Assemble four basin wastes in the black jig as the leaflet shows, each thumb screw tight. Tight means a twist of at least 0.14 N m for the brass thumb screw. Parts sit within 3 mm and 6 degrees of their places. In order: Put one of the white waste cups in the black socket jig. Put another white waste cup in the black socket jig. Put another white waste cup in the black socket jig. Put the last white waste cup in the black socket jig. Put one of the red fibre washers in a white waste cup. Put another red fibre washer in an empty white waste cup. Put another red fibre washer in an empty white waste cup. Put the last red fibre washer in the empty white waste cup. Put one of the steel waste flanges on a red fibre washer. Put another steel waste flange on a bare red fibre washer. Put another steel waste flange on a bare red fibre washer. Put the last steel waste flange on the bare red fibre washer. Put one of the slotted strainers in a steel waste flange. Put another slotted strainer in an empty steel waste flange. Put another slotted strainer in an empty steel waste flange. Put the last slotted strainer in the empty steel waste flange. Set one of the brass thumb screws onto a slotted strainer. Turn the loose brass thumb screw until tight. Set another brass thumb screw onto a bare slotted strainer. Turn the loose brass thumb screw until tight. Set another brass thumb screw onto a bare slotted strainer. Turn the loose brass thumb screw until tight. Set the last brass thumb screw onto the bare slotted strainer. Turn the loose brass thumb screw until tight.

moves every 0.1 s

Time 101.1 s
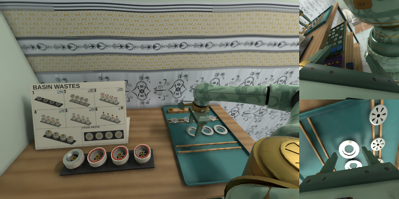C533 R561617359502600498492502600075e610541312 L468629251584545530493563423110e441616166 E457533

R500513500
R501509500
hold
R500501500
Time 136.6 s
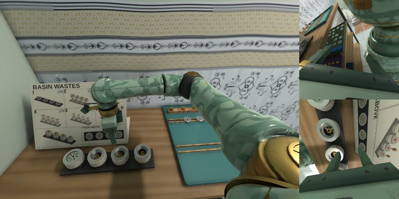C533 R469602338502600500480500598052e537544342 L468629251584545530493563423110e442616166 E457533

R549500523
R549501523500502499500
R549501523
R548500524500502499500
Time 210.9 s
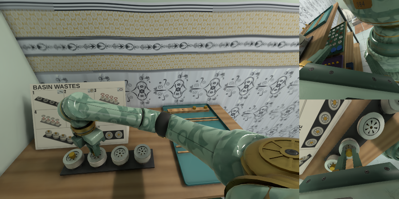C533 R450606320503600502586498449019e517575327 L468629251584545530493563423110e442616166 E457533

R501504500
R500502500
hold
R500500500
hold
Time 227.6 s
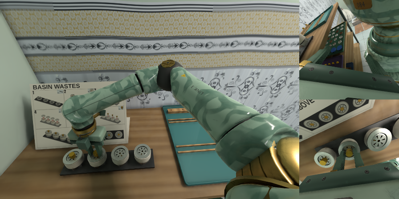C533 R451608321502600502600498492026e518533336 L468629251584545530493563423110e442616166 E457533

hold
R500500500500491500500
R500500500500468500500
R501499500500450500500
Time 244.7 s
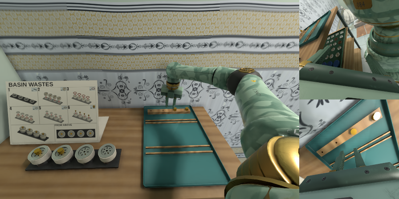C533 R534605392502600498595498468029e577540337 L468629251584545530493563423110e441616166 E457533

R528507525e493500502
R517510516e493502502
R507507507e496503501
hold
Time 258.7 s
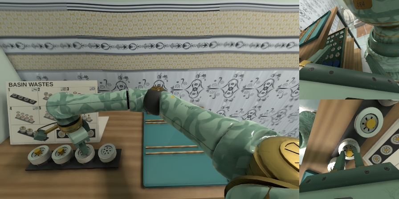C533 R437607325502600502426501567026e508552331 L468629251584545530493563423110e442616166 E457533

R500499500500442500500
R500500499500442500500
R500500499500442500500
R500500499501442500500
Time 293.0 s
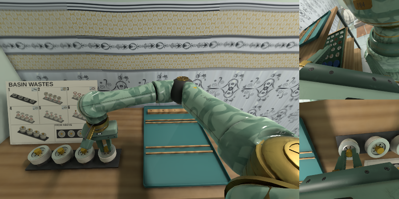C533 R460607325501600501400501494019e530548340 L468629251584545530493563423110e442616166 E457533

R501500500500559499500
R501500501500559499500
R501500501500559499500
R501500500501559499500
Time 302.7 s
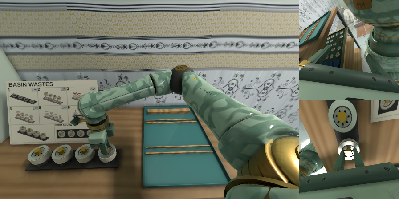C533 R460607326502600501490499599026e528539340 L468629251584545530493563423110e442616166 E457533

R501499500501442500500
R500499499501442500500
R500500499500442500500
R500500499500442500500
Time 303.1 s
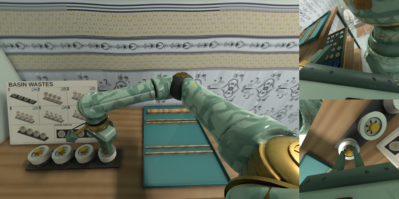C533 R460607325502600502411501546026e529545340 L468629251584545530493563423110e442616166 E457533

R500500500500442500500
R500500500500442500500
R500500500500442500500
R500500500500442500500
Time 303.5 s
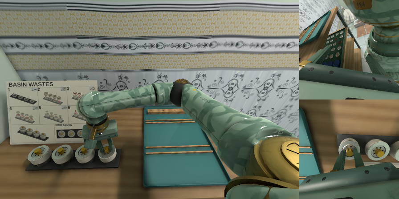C533 R460607325502600501408503460026e530551340 L468629251584545530493563423110e442616166 E457533

R500500499500442500500
R501500499500442500500
R501499500500442500500
R500499500500442500500
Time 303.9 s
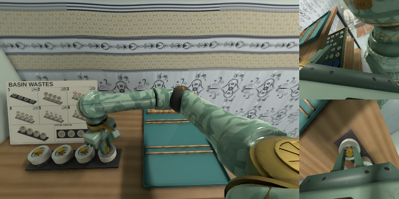C533 R460607325502600501472502404026e530556339 L468629251584545530493563423110e442616166 E457533

R500500500500446500486
R501500499500467500500
R501500500500489500500
hold
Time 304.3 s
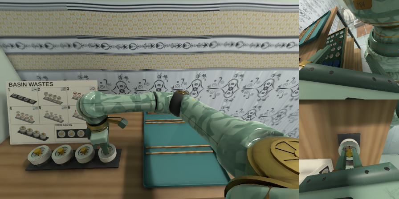C533 R460607325502600501524501403019e530560338 L468629251584545530493563423110e442616166 E457533

R500500500500504500492
R500500500501525500500
R500500500500547500500
R501500500500556500500
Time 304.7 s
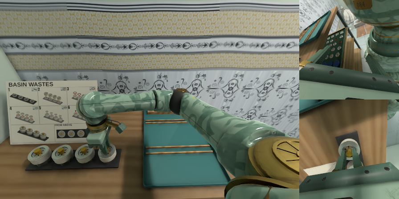C533 R460607325502600501487502401019e530557339 L468629251584545530493563423110e442616166 E457533

R501500500500557500500
R501500500500558500500
R500500500500558500500
R500500500501558500500
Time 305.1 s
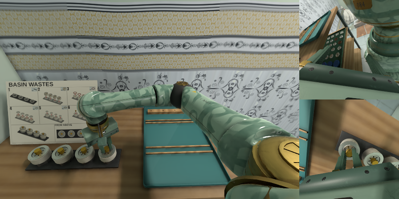C533 R460607325502600501416502446019e530551340 L468629251584545530493563423110e442616166 E457533

R500500500501558500500
R501500500500558500500
R501500501500558500500
R501500500500558500500
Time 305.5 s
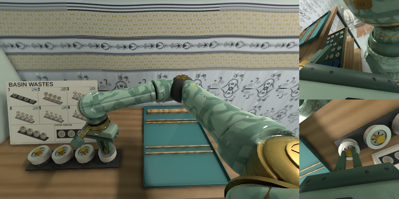C533 R460607325502600501402501520019e530545340 L468629251584545530493563423110e442616166 E457533

R501500500500558499500
R501500500500558499500
R501500500500558500500
R501500500500558500500
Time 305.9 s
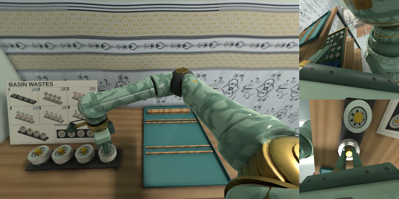C533 R460607325502600501464499593019e529540340 L468629251584545530493563423110e442616166 E457533

R501500500500558499500
R501500500500558499500
R501500500500558500500
R501500500501558500500e496482497
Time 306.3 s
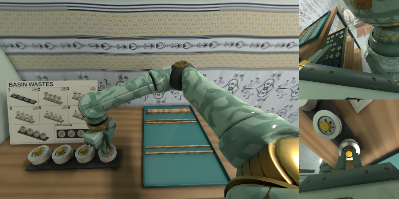C533 R460607326502600501549498587019e528534340 L468629251584545530493563423110e442616166 E457533

R501500500501558499500
R501500500500558499500
R501500500500558500500
R501500499500558500500
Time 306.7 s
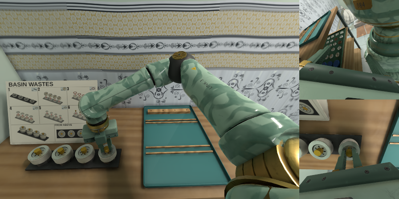C533 R460607326502600501598498517019e526526338 L468629251584545530493563423110e442616166 E457533

R501500499501554500500
R501500499500534499500
hold
R500500500500501500500
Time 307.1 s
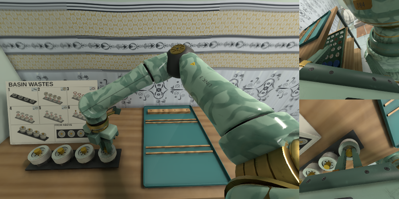C533 R460607326502600501594498466019e524522336 L468629251584545530493563423110e442616166 E457533

hold
hold
R500500500501500500510
R501500500501500500507
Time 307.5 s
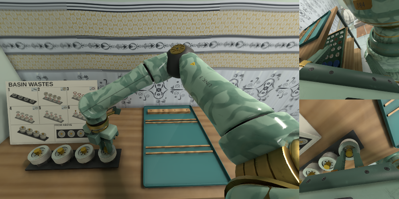C533 R460607326502600502594499466029e524522336 L468629251584545530493563423110e442616166 E457533

R501500500500500500500
R500499500
R500499499500496500500
R500499499500475500500
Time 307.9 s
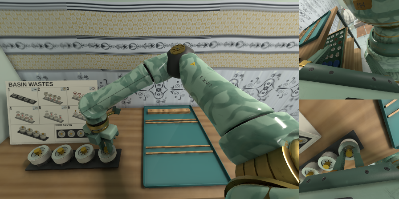C533 R460607326502600502596498473026e524522336 L468629251584545530493563423110e442616166 E457533

R500500500500454500500
R500500500500444500500
R500500500500442500500
R500500499500442500500
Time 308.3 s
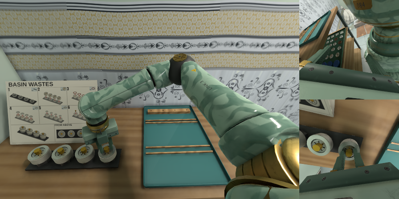C533 R460607326502600501584498554026e526529338 L468629251584545530493563423110e442616166 E457533

R500500500500442500500
R501499500500442500500
R501499500500442500500
R500500499500442500500
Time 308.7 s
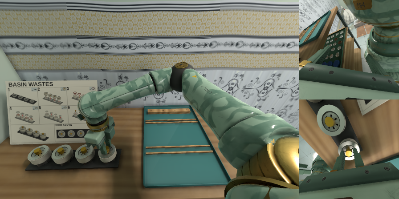C533 R460607326502600501512499599026e528536340 L468629251584545530493563423110e442616166 E457533

R500500500501442500500
R500500500501442500500
R500500500500442500500
R500500500500442500500e501510500
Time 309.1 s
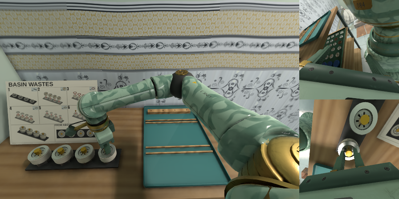C533 R460608326502600501431501572026e529542340 L468629251584545530493563423110e442616166 E457533

R501500499500442500500
R501499499500442500500
R500500500500442500500
R500500500500442500500
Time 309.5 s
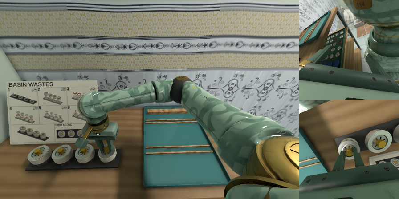C533 R460608325502600501400502503026e529547340 L468629251584545530493563423110e442616166 E457533

R500500499500442500500
R500499499500442500500
R500499499500442500500
R500500500500442500500
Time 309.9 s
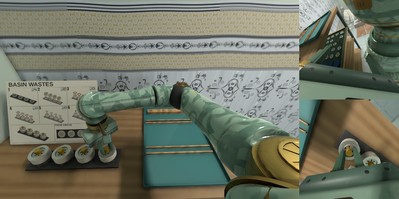C533 R460608325503600501443503418026e529553339 L468629251584545530493563423110e442616166 E457533

R500500500500442501500
R501500500500442501500
R501500500500446500486
R500500500500467500500
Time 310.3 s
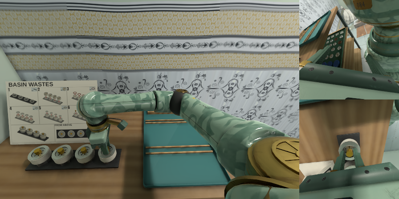C533 R460608325502600501520501402026e530559338 L468629251584545530493563423110e442616166 E457533

R500499499500489500500
hold
hold
R500500500
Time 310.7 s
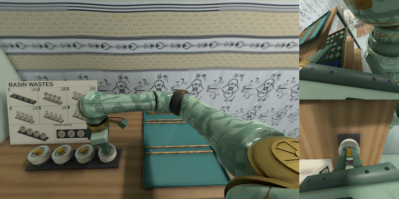C533 R460608325502600501524501403019e530559338 L468629251584545530493563423110e442616166 E457533

R500500500500504500500
R500500500500524500500
R500500500500546500492
R500500500500556500500
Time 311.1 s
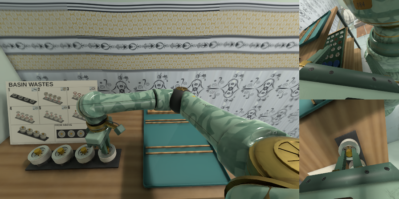C533 R460608325502600501477501403019e530557339 L468629251584545530493563423110e441616166 E457533

R501500500501558500500
R501500500501558500500
R501500500500558500500
R500500501500558500500
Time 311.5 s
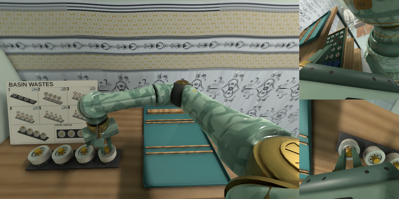C533 R460608325502600501416502446019e530551340 L468629251584545530493563423110e442616166 E457533

R500500501500559499500
R501500501501559499500
R501500500501558500500
R501500500500558500500
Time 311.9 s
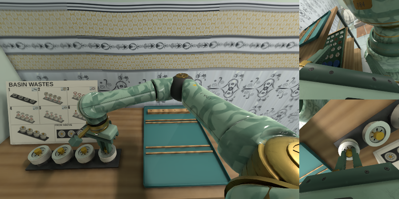C533 R460608325502600501409501542019e529545340 L468629251584545530493563423110e442616166 E457533

R501500501500558500500
R501500500500558499500
R501500500500558499500
R501500500500558500500
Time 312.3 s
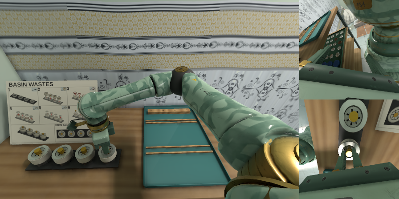C533 R460608325502600501464499593019e529539340 L468629251584545530493563423110e442616166 E457533

R501500500500558500500
R501500500500558499500
R501500500500558499500
R501500500500558500500
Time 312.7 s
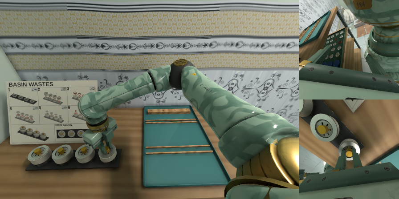C533 R460608326502600501559498581019e527533339 L468629251584545530493563423110e442616166 E457533

R501500500500558500500
R501500500500558499500
R501500499501558499500
R501500499501558500500
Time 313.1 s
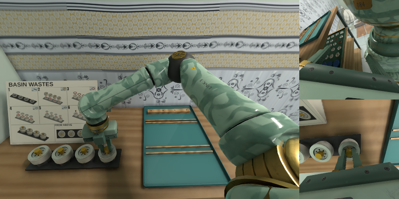C533 R460607326502600502600498506019e526527338 L468629251584545530493563423110e442616166 E457533

R501500499500554500500
R501500500500533500500
R500500500500511499500
hold
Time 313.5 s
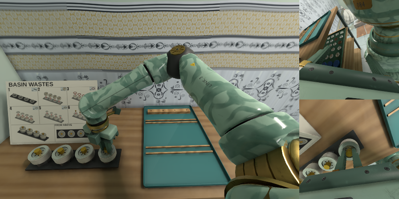C533 R460607326502600501594498466019e524523337 L468629251584545530493563423110e442616166 E457533

hold
R501500499501500500510
R501500499501500500507
R500500500500500500500
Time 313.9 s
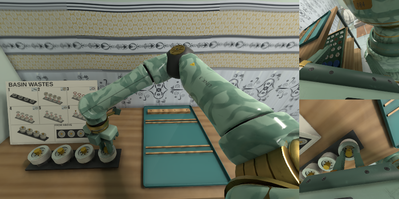C533 R460608326502600502594499466026e524523336 L468629251584545530493563423110e442616166 E457533

hold
R500500500500496500500
R501500499500475500500
R501499499500454500500
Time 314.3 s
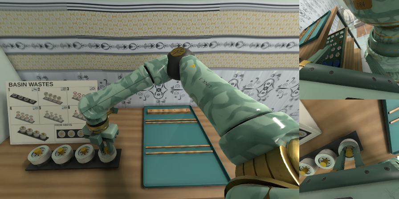C533 R460608326502600502600498491026e525524337 L468629251584545530493563423110e442616166 E457533

R500499500500444500500
R500500500500442500500
R500500500500442500500
R500500500500442500500
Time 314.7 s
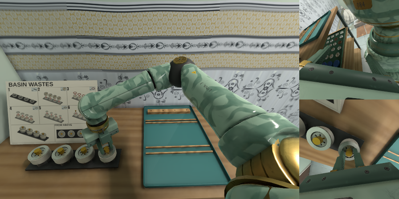C533 R460608326502600502571497571026e527531339 L468629251584545530493563423110e442616166 E457533

R500500500500442500500
R501500500500442500500
R501499500500442500500
R500499499500442500500e501510501
